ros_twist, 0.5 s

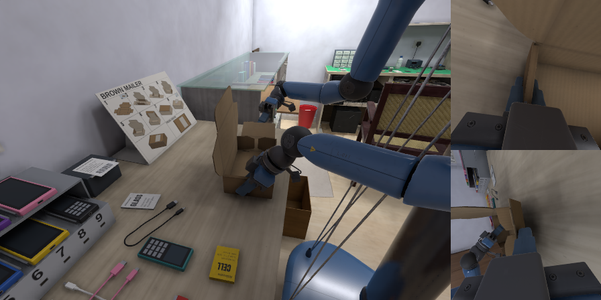R 449 -239 899, 25 83 -49, 7 -53 -85, 0. L 412 107 846, 60 2 -80, 15 -98 9, 13. Base. Camera 266 567 1266, 34 -79 -51, -93 -37 -3

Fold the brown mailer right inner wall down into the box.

right_twist: {linear: {x: -0.001, y: 0.016, z: -0.005}, angular: {x: 0.08, y: 0.01, z: 0.00}}
right_gripper: {position: 0.000}
left_twist: {linear: {x: 0.000, y: -0.003, z: 0.001}, angular: {x: 0.12, y: 0.03, z: 0.00}}
left_gripper: {position: 0.006}
cmd_vel: {linear: {x: 0.000, y: 0.000}, angular: {z: 0.000}}
